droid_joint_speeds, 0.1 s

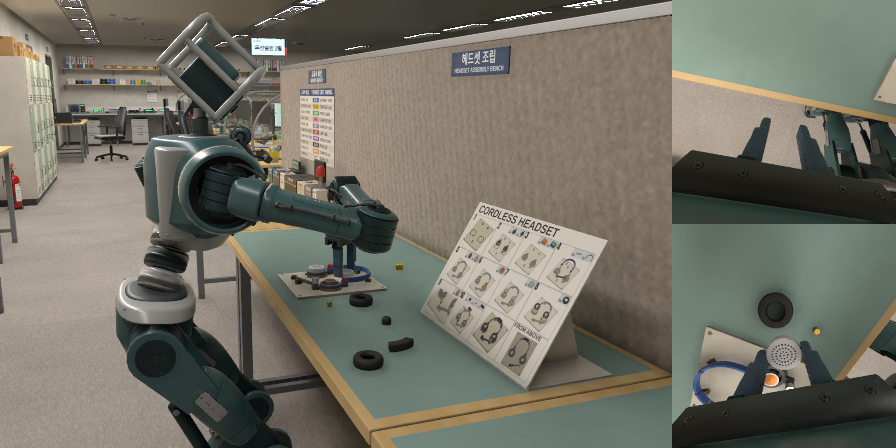R joints 75 25 -81 113 -101 99 -41, 369 -49 81, 0 -1 -100, -79 -61 1, 45. L joints 110 118 -87 134 -83 111 17, 202 449 182, 0 0 -100, -1 -100 0, 37. Torso joints 329. Base. Camera -121 -1472 517, 30 93 -21, 95 -31 0

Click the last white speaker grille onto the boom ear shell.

[0.06, -0.82, -0.15, -0.51, -0.04, -0.02, -0.28, 0.68, 0.00, 0.00, 0.00, 0.00, 0.00, 0.00, 0.00, 0.66, 0.000, 0.000, 0.000, 0.00]
